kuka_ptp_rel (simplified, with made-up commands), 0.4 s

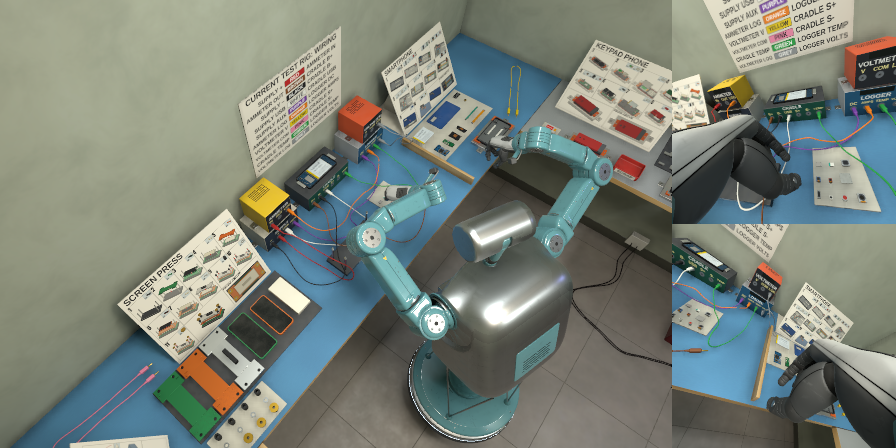R joints 152 73 -83 123 -83 99 -125, 469 -309 223, 0 4 -100, 100 -7 -1, 11, tips 15 29 124, 15 65 125, 6 44 74. L joints 142 15 -96 107 -101 98 -36, 571 29 148, 29 -26 -92, -67 -74 0, 11, tips 15 -28 124, 16 -66 125, 6 -43 74. Torso joints 93. Base. Camera -104 716 1474, 45 -29 -85, -55 -83 -1

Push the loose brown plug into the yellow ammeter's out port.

R: GRIP(10.5)
L: PTP_REL {A1 -4.81, A2 -10.16, A3 -2.37, A4 4.01, A5 -7.90, A6 -1.39, A7 17.63}
L: GRIP(10.9)
